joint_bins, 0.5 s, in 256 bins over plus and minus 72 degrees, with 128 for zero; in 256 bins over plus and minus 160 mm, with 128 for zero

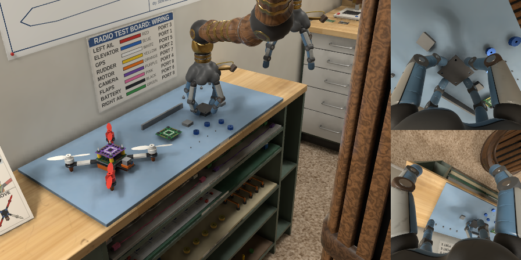R joints 71 46 -89 105 47 -101 -60, 602 -354 1060, 0 0 -100, 0 100 0, 195, tips 0 -110 179, 109 0 179, 0 109 179, -109 0 179. L joints -51 47 69 50 -45 -76 21, 718 -53 903, -1 0 -100, -95 -31 1, 64, tips 0 41 179, 42 0 179, 0 -43 178, -42 0 179. Torso joints 631. Base. Camera -449 736 1598, 73 -47 -49, -55 -83 -3

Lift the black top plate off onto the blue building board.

128 128 128 128 128 128 128 255 128 128 128 128 128 128 128 128 128 128 128 128 130 128 127 124 128 131 130 92 128 134 129 135 127 129 128 122 129 121 128 129 128 128 128 128
